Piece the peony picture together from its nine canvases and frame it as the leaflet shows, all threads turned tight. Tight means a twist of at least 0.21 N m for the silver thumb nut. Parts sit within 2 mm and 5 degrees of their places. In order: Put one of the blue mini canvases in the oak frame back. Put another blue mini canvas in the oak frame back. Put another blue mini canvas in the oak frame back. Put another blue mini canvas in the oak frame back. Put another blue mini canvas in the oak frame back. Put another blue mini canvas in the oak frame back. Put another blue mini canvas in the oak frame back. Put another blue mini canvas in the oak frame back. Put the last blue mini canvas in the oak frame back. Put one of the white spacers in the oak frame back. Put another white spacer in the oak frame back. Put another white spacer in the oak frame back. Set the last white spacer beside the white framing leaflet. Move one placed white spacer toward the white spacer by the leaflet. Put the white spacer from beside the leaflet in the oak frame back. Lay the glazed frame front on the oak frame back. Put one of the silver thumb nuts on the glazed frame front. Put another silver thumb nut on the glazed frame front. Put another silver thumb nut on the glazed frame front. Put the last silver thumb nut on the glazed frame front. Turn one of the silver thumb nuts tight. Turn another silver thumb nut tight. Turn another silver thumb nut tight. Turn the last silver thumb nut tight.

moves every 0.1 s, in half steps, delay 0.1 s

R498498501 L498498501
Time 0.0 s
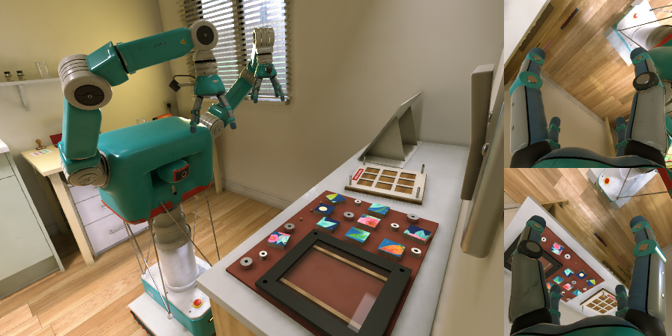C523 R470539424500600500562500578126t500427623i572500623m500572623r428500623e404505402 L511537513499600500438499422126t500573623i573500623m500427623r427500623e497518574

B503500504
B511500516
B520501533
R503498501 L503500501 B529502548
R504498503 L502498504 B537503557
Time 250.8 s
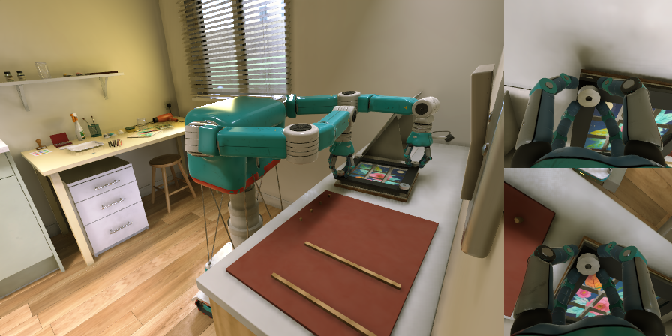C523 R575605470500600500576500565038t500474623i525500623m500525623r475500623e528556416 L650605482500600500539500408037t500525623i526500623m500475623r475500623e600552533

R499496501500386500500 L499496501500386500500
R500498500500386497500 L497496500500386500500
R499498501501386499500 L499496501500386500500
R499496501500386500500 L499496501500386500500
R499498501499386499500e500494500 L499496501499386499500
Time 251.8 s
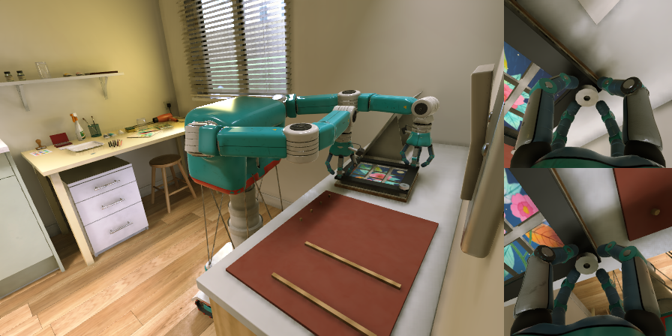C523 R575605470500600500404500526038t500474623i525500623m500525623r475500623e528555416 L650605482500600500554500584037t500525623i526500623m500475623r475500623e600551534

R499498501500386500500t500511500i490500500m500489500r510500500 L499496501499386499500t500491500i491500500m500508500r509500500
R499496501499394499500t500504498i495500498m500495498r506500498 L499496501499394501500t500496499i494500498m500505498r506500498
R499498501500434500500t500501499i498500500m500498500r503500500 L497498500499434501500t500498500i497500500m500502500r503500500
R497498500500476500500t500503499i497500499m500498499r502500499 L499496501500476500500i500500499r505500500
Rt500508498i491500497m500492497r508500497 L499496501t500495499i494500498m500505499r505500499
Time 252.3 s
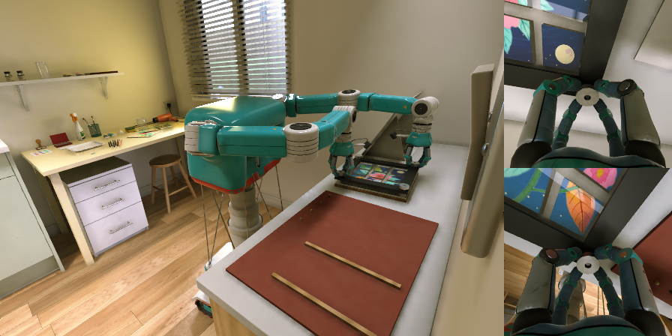C523 R575605470500600500421500438027t500479623i521500623m500520622r481500623e528555416 L650605482500600500465500594028t500521623i521500623m500479622r480500623e600550534

Rt500511496i487500495m500487495r512500495 Lt500491496i487500495m500512495r511500495
R500496500500508500500t500510496i488500495m500490496r510500496 L497498500500510500500i486500495r511500494
R499496501500548500500i488500495m500490496r510500496 L497496500500548500500
R497496500500592500500 L497496500500590500500t500493497i488500495
R497496500500610500500e499496496 L499496501500610500500
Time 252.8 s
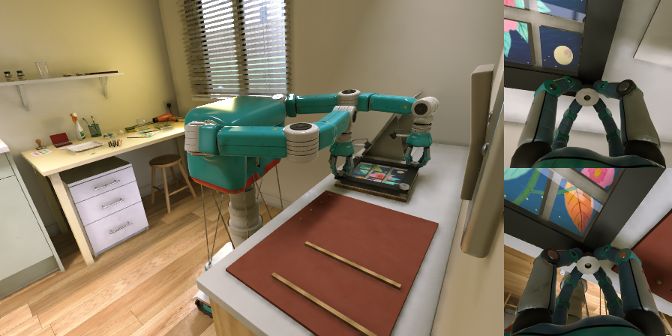C523 R575605470500600500414500450023t500481623i519500623m500518622r482500622e528555416 L650605482500600500479500598025t500519622i520500623m500481622r482500623e600551534

R499496499500614500500 L499496501500614500500
R499496499500614500500t500511495i487500494m500488495r512500494 L499496501500614500500
R499496499500614500500t500512494i486500493m500487494r514500493 L499496501501614499500
R497496500499616501500t500513494i484500493m500485493r516500492 L499496501501614499500
R497496500499614501500e501496504 L499496501500614500500
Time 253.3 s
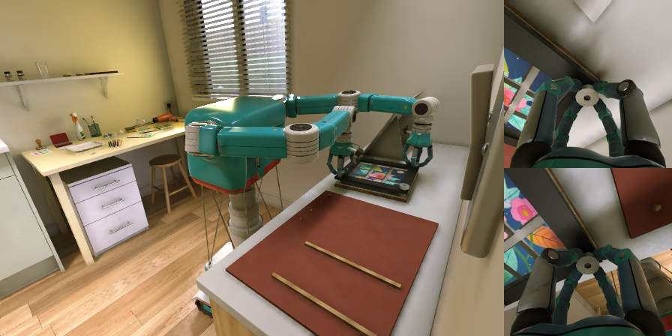C523 R575605470500600500414500551023t500481623i519500623m500518622r482500623e528555416 L650605481500600500575500566025t500519622i520500623m500481622r482500622e600551534

R497496500499614501500 L499496501500616500500t500491496i486500494m500513494r513500494
R497496500500614500500 L499496501500614500500t500490496i485500493m500515493r514500493
R496496499500614500500 L499496501500614500500i484500493r515500493
R496496499499614501500 L499496501500614500500
R497496500499616501500e500496500 L499496501499614499500m499516493
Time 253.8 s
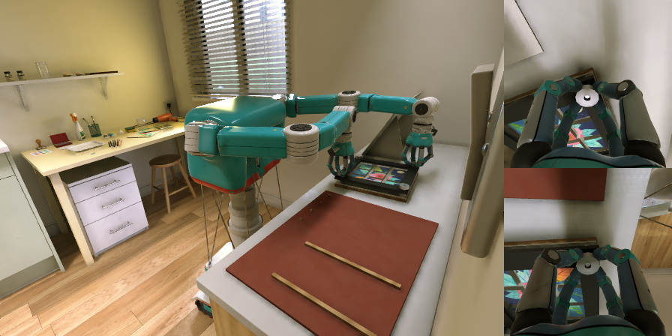C523 R575605470500600500505500600023t500482623i518500623m500518622r482500623e528556416 L650605481499600500593501464024t500518623i519500623m500481622r482500622e599551533

R497496500500616500500 L499496501499614499500m499516493
R497496500500614500500 L500496503500614500500
R497496500500614500500 L500496500500614500500
R497496500500614500500e500498500 L500496500500616500500
R497496500501614501500 L500496500500614500500
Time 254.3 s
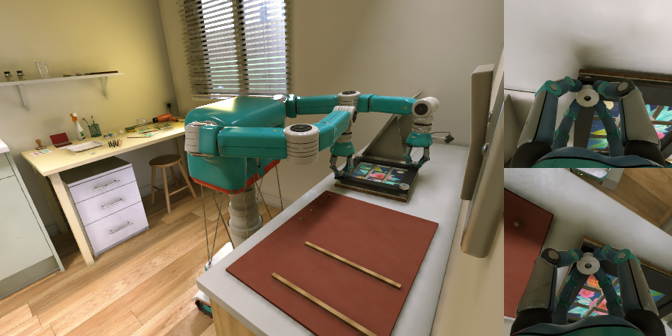C523 R575605470500600500591500542023t500482623i519500623m500518622r483500622e528556416 L649605481499600500512500401024t500518623i519500623m500481623r482500623e600552533

R497496500501614501500 L500496500499614499500t500490495m499515493
R497496500500614500500 L500496500499614499500m499515493
R499496501499614501500e499498499 L500496500500614500500m498515493
R499496501500616500500t500511495i486500493m499487494r512500494 L499496499501616499500m498515493
R499496501500614500500t500510496i488500494m499489495r511500495 L499496499500616500500m498515493
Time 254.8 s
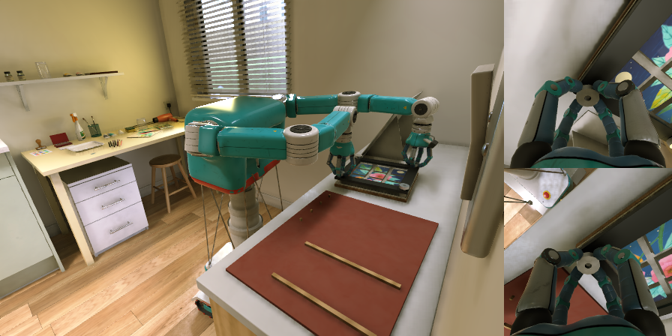C523 R575605470499600500580500439023t500482623i519500623m500518622r483500622e528556416 L649605482499600500418500443024t500518623i519500623m500481622r482500623e600552533

R499496501500614500500t500507497i491500496m500492497r508500497 L499496499500614500500t500492497i489500495m499511495r512500495
R499496501500616500500t500503499i497500499m500497499r503500499 L499498499500614500500t500497499i496500499m500504499r504500499
R499496501500608500500t500499500i501500500m500501500r499500500e499498499 L499498499500608500500t500501500i501500500m500499500r499500500
R500496500500566500500t500498500i502500500m500502500r498500500 L499498499500568500500t500502500i502500500m500498500r498500500
R500496500500514500500t500497500i503500500m500503500r497500500 L499498499500516500500t500503500i503500500m500497500r497500500
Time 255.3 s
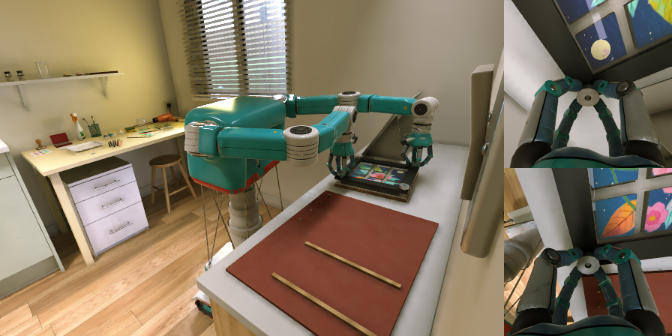C523 R575605470500600500486500401025t500481624i520500623m500519623r481500623e528557416 L650605482500600501410500544025t500520623i520500623m500481623r481500623e600552534

R499496501500456500500t500496500i504500500m500504500r497500500 L499496501500456500500t500504500i505500500m500495500r496500500
R497496500500410500500t500495500i505500500m500505500r495500500 L499496501499408499500t500504500r495500500
R499496501500390500500 L499496501499388499500t500503500
R499498501500386500500i502500500m500503500 L499496501500386500500i502500500m500498500
R499498501501384499500e501494501 L497496500500386500500t500501500
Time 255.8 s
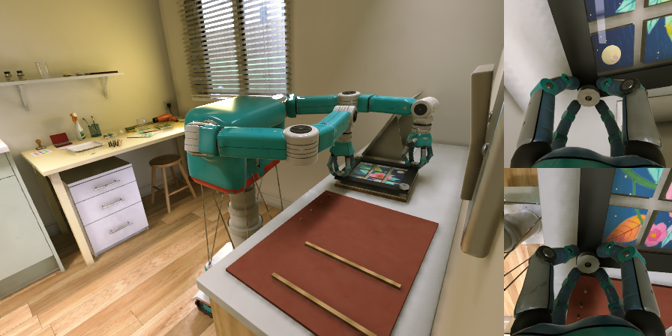C523 R575605470500600500521500402035t500475624i524500623m500523623r477500623e528556416 L650605481501600500400501509035t500524623i524500623m500476623r476500623e600552534

R497496500501386499500r499500500 L497496500500386500500
R497496500499386499500 L499496501497386500500
R500498500499386499500 L497496500499388499500
R500498500500386500500 L499498501500388500500
R499498501500386500500 L500496500500386500500
